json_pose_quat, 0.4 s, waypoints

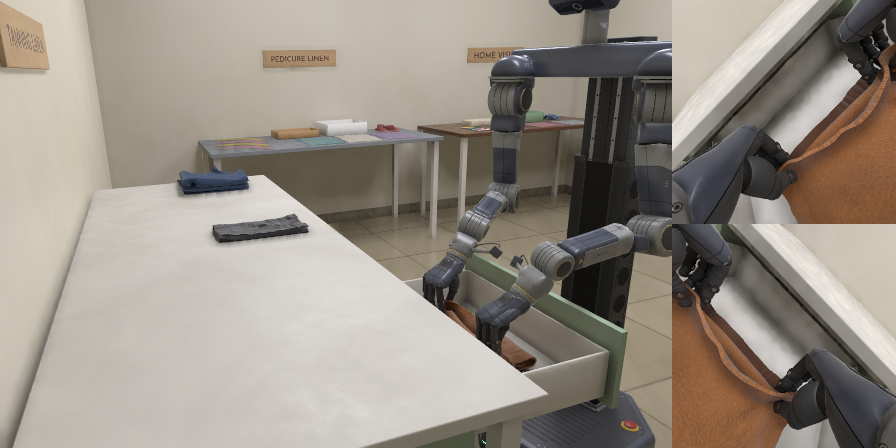R 465 -78 691, 3 -1 -100, 100 -1 3, 4, tips 12 32 124, 22 50 126, 4 51 128, -13 48 122, -27 49 109. L 513 121 691, 3 -1 -100, -89 45 -3, 0, tips 19 -37 124, 22 -55 127, 3 -51 127, -13 -48 122, -27 -49 109. Base. Camera 1377 805 1301, -53 -80 -28, -83 56 -3
{"right": {"position": [0.465, -0.078, 0.691], "rotation": [0.014, 0.709, 0.705, 0.007], "gripper": 0.004, "thumb": [0.012, 0.032, 0.124], "index": [0.022, 0.050, 0.126], "middle": [0.004, 0.051, 0.128], "ring": [-0.013, 0.048, 0.122], "little": [-0.027, 0.049, 0.109]}, "left": {"position": [0.513, 0.121, 0.691], "rotation": [0.010, -0.526, 0.850, -0.012], "gripper": 0.000, "thumb": [0.019, -0.037, 0.124], "index": [0.022, -0.055, 0.127], "middle": [0.003, -0.051, 0.127], "ring": [-0.013, -0.048, 0.122], "little": [-0.027, -0.049, 0.109]}, "base": [0.000, 0.000, 0.000]}

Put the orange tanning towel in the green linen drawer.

{"right": {"position": [0.490, -0.084, 0.666], "rotation": [0.002, 0.712, 0.702, 0.003], "gripper": 0.000, "thumb": [0.021, 0.076, 0.101], "index": [0.018, 0.025, 0.112], "middle": [0.005, 0.034, 0.118], "ring": [-0.013, 0.047, 0.122]}, "left": {"position": [0.538, 0.115, 0.666], "rotation": [0.003, -0.525, 0.851, -0.007], "thumb": [0.021, -0.079, 0.100], "index": [0.018, -0.027, 0.113], "middle": [0.005, -0.035, 0.118], "ring": [-0.013, -0.048, 0.121], "little": [-0.028, -0.050, 0.109]}}
